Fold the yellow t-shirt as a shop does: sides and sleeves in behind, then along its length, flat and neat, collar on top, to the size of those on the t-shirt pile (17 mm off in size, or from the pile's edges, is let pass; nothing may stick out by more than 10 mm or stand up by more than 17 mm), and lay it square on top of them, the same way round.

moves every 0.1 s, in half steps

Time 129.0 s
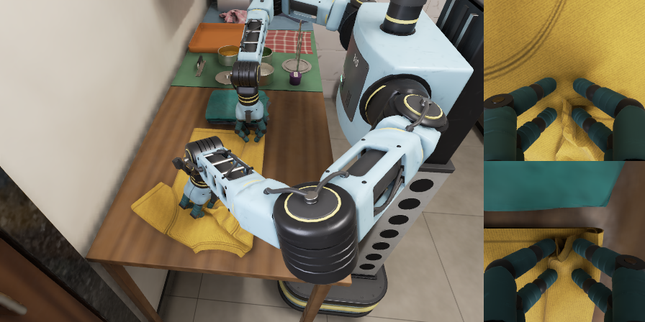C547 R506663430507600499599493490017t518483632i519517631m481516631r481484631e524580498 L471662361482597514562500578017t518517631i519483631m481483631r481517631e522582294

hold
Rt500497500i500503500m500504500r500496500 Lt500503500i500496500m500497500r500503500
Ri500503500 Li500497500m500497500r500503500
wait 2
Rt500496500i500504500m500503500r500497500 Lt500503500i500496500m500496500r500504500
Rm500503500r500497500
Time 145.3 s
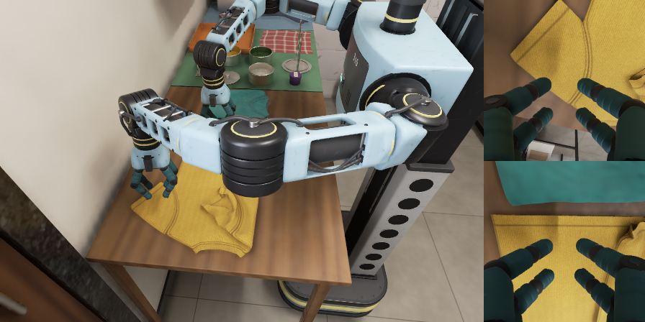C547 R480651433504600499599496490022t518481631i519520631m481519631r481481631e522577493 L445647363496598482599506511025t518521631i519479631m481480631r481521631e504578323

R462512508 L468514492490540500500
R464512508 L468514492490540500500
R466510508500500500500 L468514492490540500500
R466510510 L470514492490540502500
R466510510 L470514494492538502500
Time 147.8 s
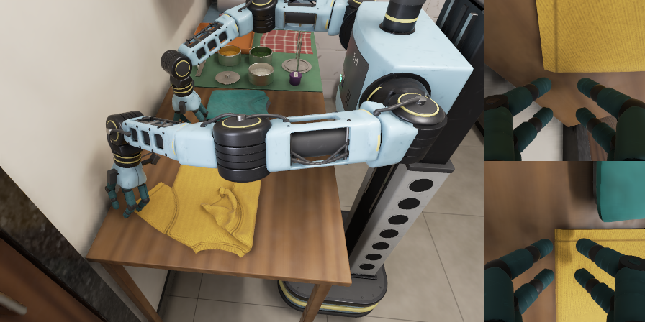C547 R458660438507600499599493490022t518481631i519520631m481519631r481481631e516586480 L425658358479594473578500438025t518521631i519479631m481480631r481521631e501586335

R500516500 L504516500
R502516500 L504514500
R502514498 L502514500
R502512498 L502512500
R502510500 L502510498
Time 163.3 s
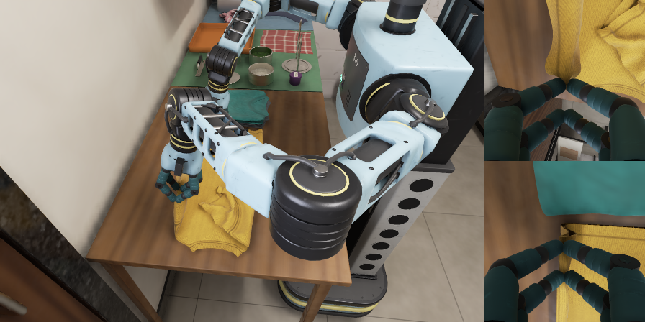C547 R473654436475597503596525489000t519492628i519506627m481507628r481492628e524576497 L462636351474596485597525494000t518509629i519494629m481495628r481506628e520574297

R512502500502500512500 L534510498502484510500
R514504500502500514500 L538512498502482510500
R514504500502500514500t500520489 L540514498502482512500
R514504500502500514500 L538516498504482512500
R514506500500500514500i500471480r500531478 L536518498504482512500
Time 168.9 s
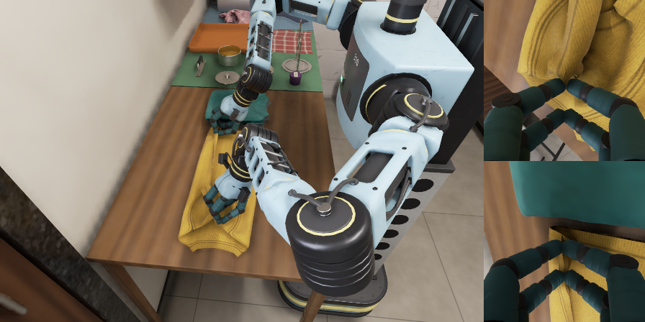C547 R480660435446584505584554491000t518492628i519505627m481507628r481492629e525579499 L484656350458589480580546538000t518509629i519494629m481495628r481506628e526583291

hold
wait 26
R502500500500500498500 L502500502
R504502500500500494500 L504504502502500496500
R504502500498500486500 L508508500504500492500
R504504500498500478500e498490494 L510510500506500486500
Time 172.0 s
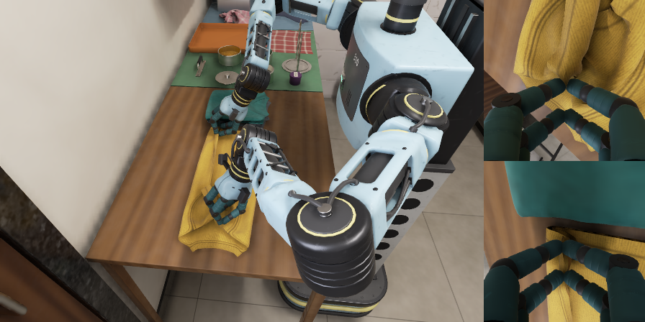C547 R480660435451587505586549491000t518492628i519505627m481507628r481492629e525579498 L484658350461590481581544539000t518509629i519494629m481495628r481506628e526583291

R504506502498500472500 L510510500510500482500
R502506500496500466500 L508512502512500478500
R502506500496500462500 L506512500514500474500
R500506500496500462500 L506510500514500470500
R500504500496500464500 L504506500514500470500
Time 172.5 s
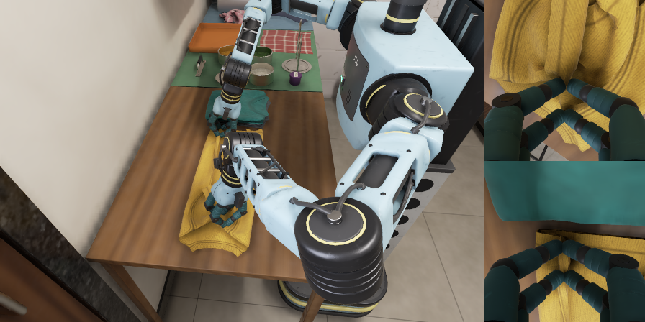C547 R481662435475597503596525490000t518492628i519505627m481506628r481492629e524578497 L486660350479597490588524542000t518509629i519494629m481495628r481506628e528583289

R498502500496500466500 L502504500514500472500
R500502502496500474500 L500502500512500476500
R500502500496500482500m500470478r500532477 L500500500508500482500
R502500500498500490500t500513493i500481488m500477486r500524485 Lt501494498i500508496m500508497r500492497
Rt500501500i500497499m500494497r500507497 L502498502502500496500t501500500i500499500m500498500r500502500
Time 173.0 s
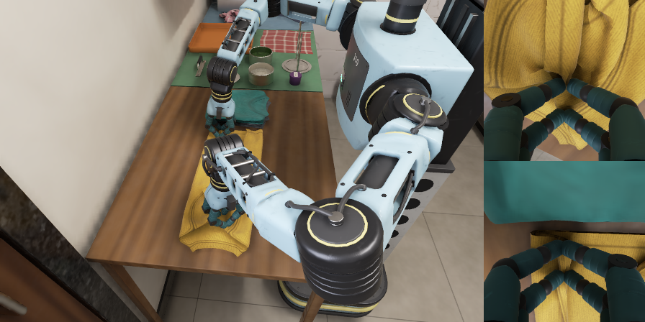C547 R481663435491600501599509489000t518494628i519504626m481507628r481492629e523580495 L486661350493600496590508543000t518509630i519494629m481494629r481506629e528583289

Rt500492503i500510504m500507502r500494502 Lt500505501i500492502m500491502r500508502
Rt500492503i500511504m500509503r500492502 Lt500506501i500491502m500491502r500509502
Rm500510503r500491502 Lt500506502i500491502r500507502
Ri500506502m500506502r500495501 Lt500503501i500496501
Rm500502501
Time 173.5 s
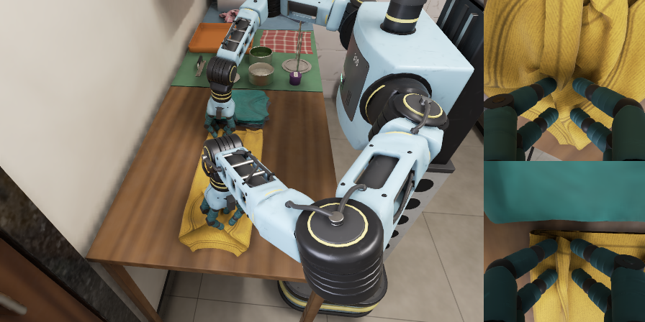C547 R481663435491600501599509489013t518486631i519515631m481516631r481484631e523580495 L486661350493600497590508543015t519516631i519485631m481486631r481515631e528583289

Lt500499500
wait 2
R502500502498500496500 L504500502502500498500
R504498502498500492500 L506500502504500494500
R508498502498500486500 L510498504506500488500
R512498500498500482500 L512498506508500484500
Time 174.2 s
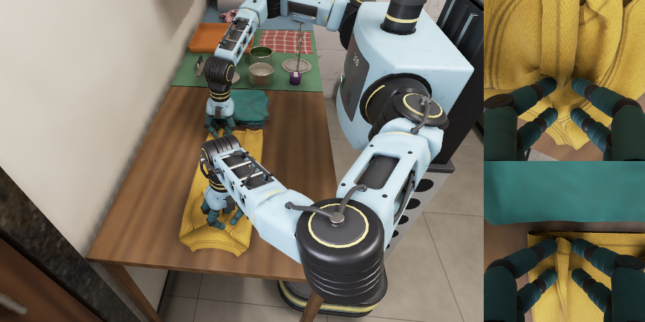C547 R481663435497600500599503489013t518485631i519515631m481516632r481484631e522581495 L487661350498600499590502543014t519515631i519485631m481485631r481515631e528584289

R514498500498500478500 L516498508510500480500
R514498498498500476500 L518498508510500478500
R516498500498500478500 L520498510510500480500
R518500500498500480500e496504492 L520498510508500482500
R518500500498500486500 L520498510506500486500
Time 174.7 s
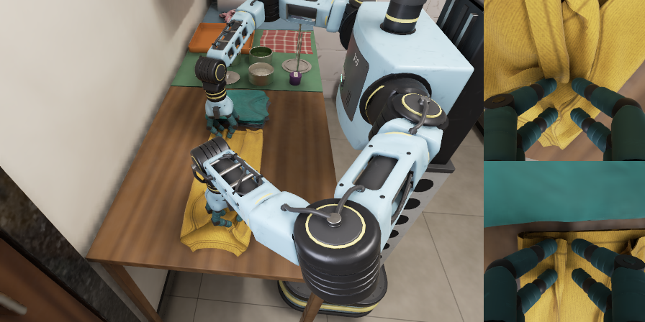C547 R485663434513599498599487489013t518485631i519515631m481516632r481484631e521583493 L491661352513599506589486543014t519515631i519485631m481485631r481515631e528584289

R518500500498500490500 L518498510504500490500
R518500500500500494500 L518500510
R518500500 L518498510
R518500498500500500500 L520498508
R518498498500500502500 L520496508500500502500
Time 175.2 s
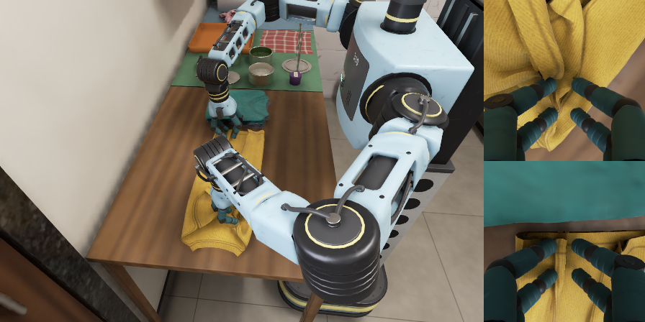C547 R488663434517599498598483489013t518485631i519515631m481516632r481484631e521583494 L495661354516598508589483542014t519515631i519485631m481485631r481515631e528584289

R518496500500500504500r500501500 L520494508
R518492500500500506500 L520492508498500504500
R516490500500500506500 L520488506
R516486500500500506500 L520486506496500504500
R514482500500500506500 L516482506496500504500
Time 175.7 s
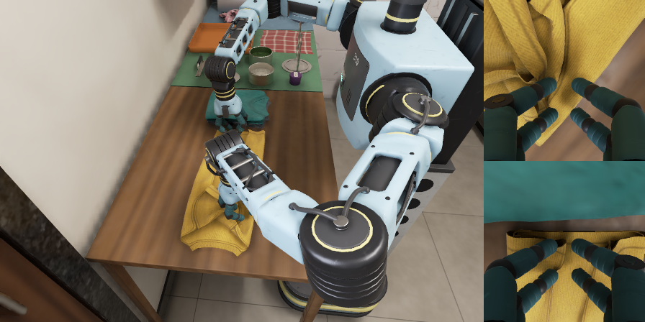C547 R492661434512599498599488489013t518485631i519515631m481516632r481485631e523581496 L499659355513599506589486543014t519515631i519485631m481485631r481515631e529584288

R512476500500500506500 L512478506496500506500
R508472500502500506500 L506474506498500508500
R504468498502500508500t500493500i500506500m500506499r500494500 L502470508498500508500t500506500i500495500m500494500r500506500e498484504
R500462498502500508500t500486500i500513500m500512499r500487500e506474504 L494464508496500508500t500513500i500487500m500487500r500513500
R498458500500500508500 L488460508496500508500i500488500
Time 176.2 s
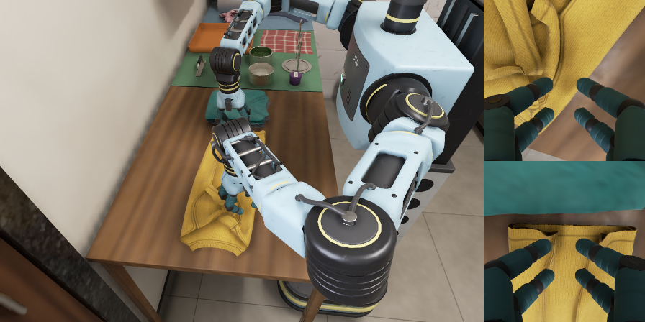C547 R492654433506600499599494489029t518477631i519522631m481522631r481478631e524577498 L499652357507600504590492543028t519523631i519478631m481478631r481522631e529581288

R496456500500500508500t500492500m500508500 L482458508496500508500m500491500r500509500
R494458500500500508500 L480460508496500508500
R492460500 L482464506496500508500
R494466500502500506500 L482468506496500506500
R496472500m500501500 L486474504
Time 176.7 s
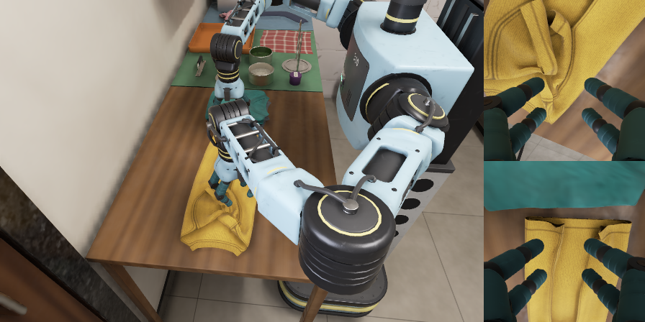C547 R490646433501600500599499489039t518472631i519528631m481527631r481472631e526573499 L494644358502600501590498543039t519528631i519472631m481472631r481528631e528578290

R498480500 L490480504498500504500
R500490500500500502500
hold
hold
hold
R500498500500506498500t500505500i500495500m500495500r500504500 L500500502500506500500t500501500i500499500m500499500r500501500
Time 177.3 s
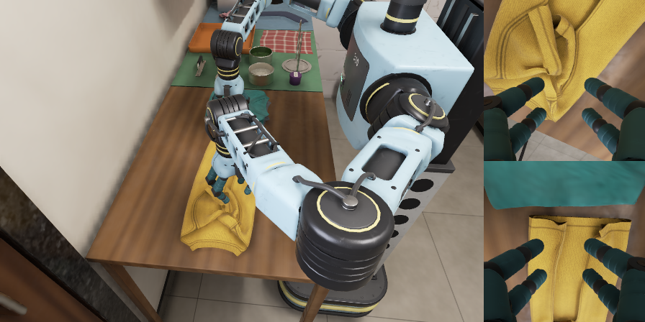C547 R490644433500600500599500489039t518472631i519528631m481528631r481472631e526572499 L493643358500600500590500543039t519528631i519472631m481472631r481528631e527577290

R498496498502514498500 L498502502500512500500
R498496498502520498500r500504500 L494502502500516500500
R498496498502524498500t500504500i500496500m500496500r500504500 L494502502500520500500t500501500r500501500
R496496496502526496500t500507498i500490497m500490497r500510497e494490486 L494502504500522500500
R496496496504528496500t500502500i500498500m500498500r500503500 L494504504500524500500
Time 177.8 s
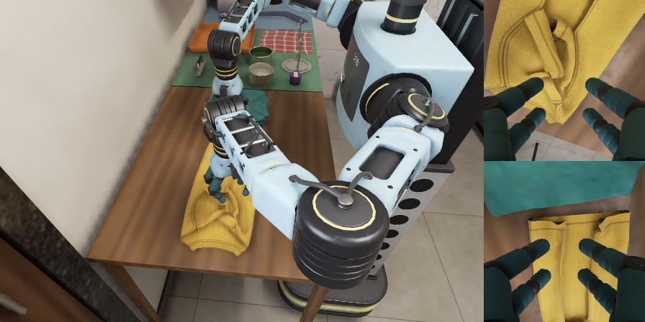C547 R489643433502600501597498475026t518479631i519521631m481521631r481478630e525571497 L492643359501600500595499532041t519529631i519471631m481472631r481529631e526578291

R496494494504530496500t500508498i500488497m500488497r500512497 L492504504500526500500
R496494494504534496500t500498501i500503501m500503501r500498501 L490504504500528500500
R496494494504536494500i500503501m500503501r500497501 L490504504500530502500
R494494494504538494500r500494502 L490504504500532502500
R494494494504538494500 L490506504500534500500
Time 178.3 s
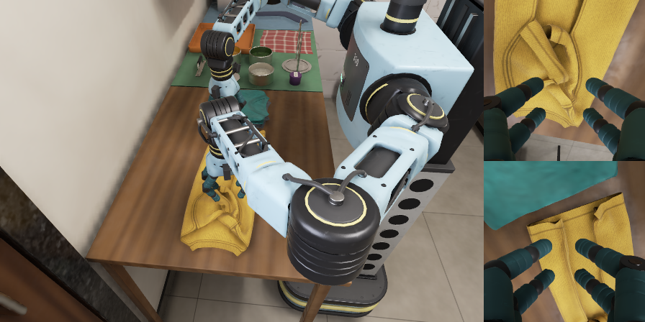C547 R488642431507600503587496451023t518480631i519519630m481520631r481481630e523570493 L489645359500600500599500511041t519529631i519471631m481471631r481529631e525578292

R494494494504540496500 L490506504500534500500e490494510
R494494494504542494500 L490506504500536500500
R494492494506542494500 L488504504500536502500
R492492494506542494500 L488504504500536500500
R492494494506544494500e492494480 L488506504500536500500
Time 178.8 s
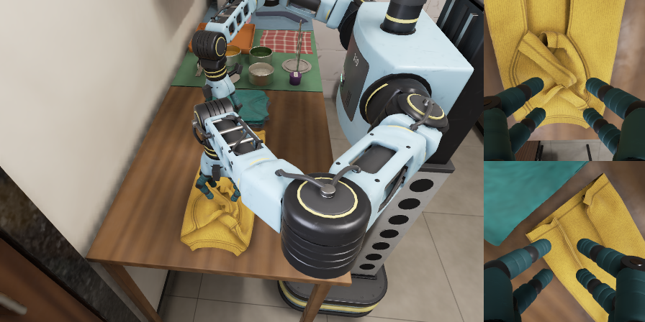C547 R486641430513599504567494426025t518479631i519520631m481521631r481479631e521570489 L486646360501600500599499484041t519529631i519471631m481471631r481529631e523578294

R494494494504544494500 L490506506500536500500
R494494492504544494500 L488506506500536502500
R494494494504542496500 L488504506500536502500
R494494494504540496500 L488504504500536500500
R494494494504540494500 L490504504500534500500
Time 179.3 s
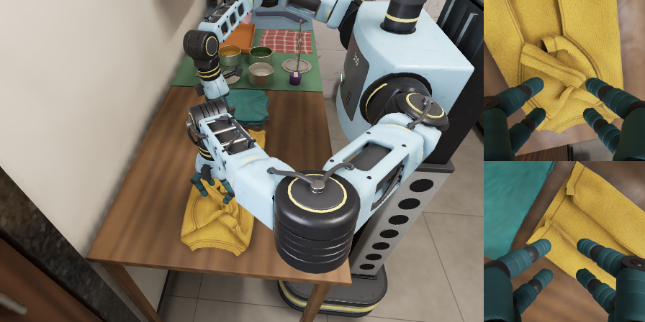C547 R484640428518598503540495408025t518479631i519520631m481521631r481479631e520569486 L483647361500600500590499457041t519529631i519471631m481471631r481529631e521578296

R494494494504540494500 L490506504500534500500
R496494494506538494500 L490504504500532500500
R496494496504536496500e496494486 L490504504500530500500
R496494496504532496500 L492504504500528500500
R496494496504530496500 L494504504500526502500
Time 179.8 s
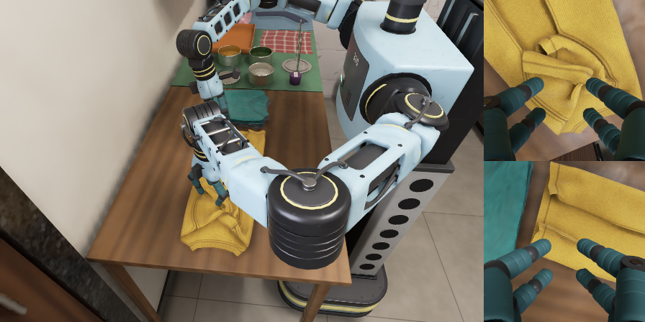C547 R483639427523597500512497401025t518479631i519520631m481521631r481479631e519569483 L481649362501600500577499437041t519529631i519471631m481471631r481529631e519579297

R496494496504528496500 L494504504500524502500
R496496496502528496500 L494502504500522500500
R498496498502524498500 L494502504500520500500
R498496500502520498500 L496502504500518500500
R500496500502514498500
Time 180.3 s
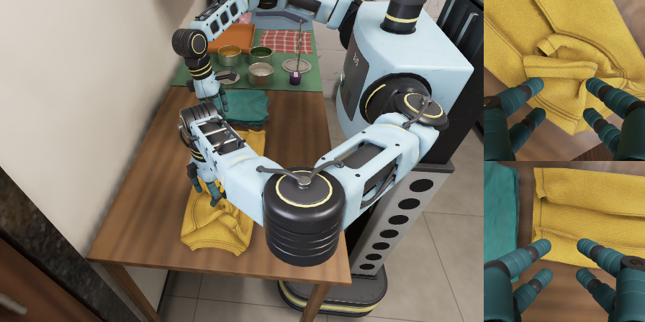C547 R481638426525597498492500400025t518479631i519520631m481521631r481479631e519569482 L479650362501600500566499425041t519529631i519471631m481471631r481529631e518579298

hold
R502500500500502500500 L502498500500502500500
hold
hold
L502512502
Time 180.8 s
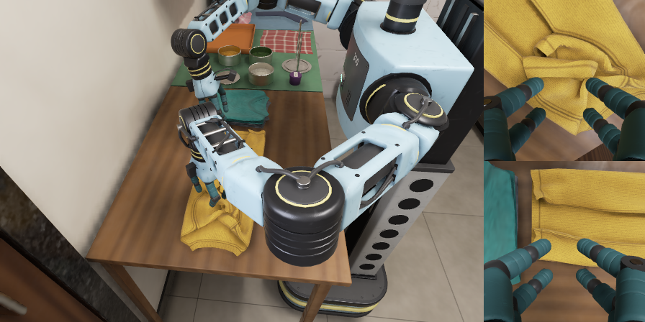C547 R481638425526597497489500401025t518479631i519520631m481521631r481479631e518569482 L479650362501600500564499423041t519529631i519471631m481471631r481529631e518580298

L502528502
L502544500e492512508
L502552500e492512508
L502550500
L502542502
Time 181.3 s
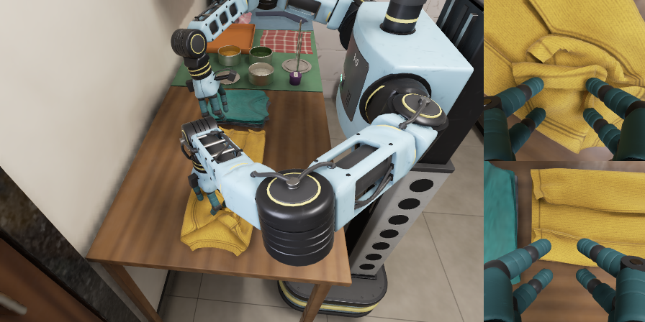C547 R481638425526597497489500401025t518479631i519520631m481521631r481479631e519569482 L479660362501600500564499423041t519529631i519471631m481471631r481529631e517582300

L502526500
L502512502
hold
hold
hold
L502500500
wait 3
L502502500
hold
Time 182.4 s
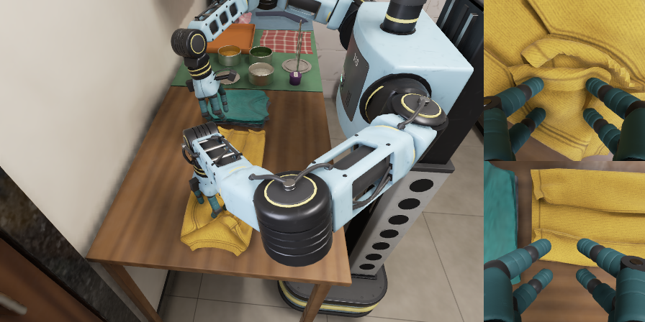C547 R481638425526597497489500401025t518479631i519520631m481521631r481479631e519570482 L479662362501600500564499423041t519529631i519471631m481471631r481529631e516583300

hold
Lt500500499
L502502502
Li500499500
hold
hold
Lt500501501
L502502500
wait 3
L502482500
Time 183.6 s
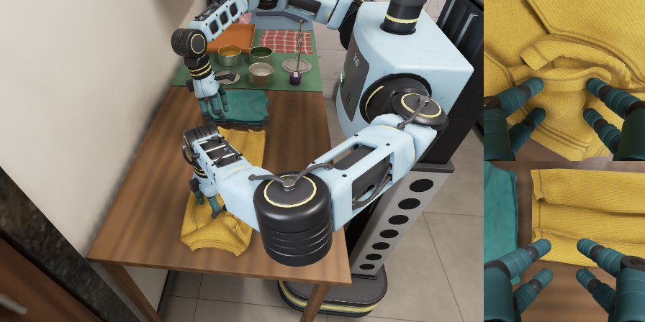C547 R481638425526597497489500401025t518479631i519520631m481521631r481479631e519570482 L479663362501600500564499423042t519529631i519471631m481471631r481529631e516584300

L502464502500500502500i500499500
L502444502
L502434502
L502434502t500499500
L500442502
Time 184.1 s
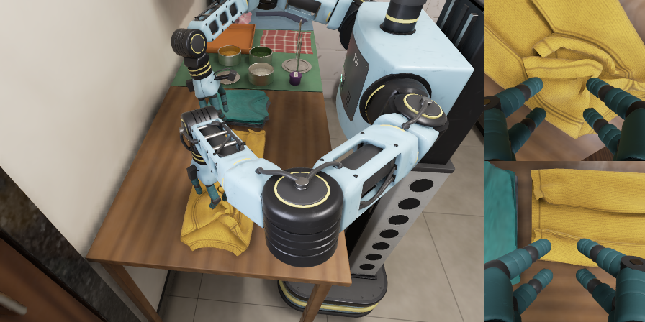C547 R481638425526597497489500401025t518479631i519520631m481521631r481479631e519570482 L479651362500600500564500423043t519529631i519471631m481471631r481529631e518580298

L500462502
hold
hold
hold
L502500504500506500500t500495500i500505500m500505500r500495500
L502502508500512500500
